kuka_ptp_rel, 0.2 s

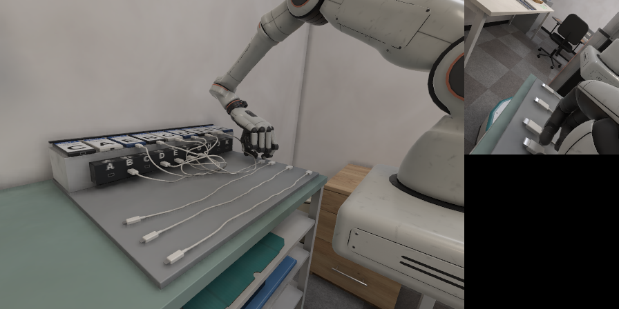R joints 13 54 72 -52 121 127, 543 -174 24, -13 0 -99, -99 -3 13, 3, tips 25 49 155, 25 85 157, 9 61 105, -14 57 94, -30 56 85. Torso joints 507. Base. Camera 123 486 254, 62 -74 -27, -76 -65 5

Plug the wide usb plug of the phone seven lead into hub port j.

PTP_REL {A1 -1.08, A2 -0.48, A3 0.89, A4 0.99, A5 -0.41, A6 1.17}
GRIP(3.0)
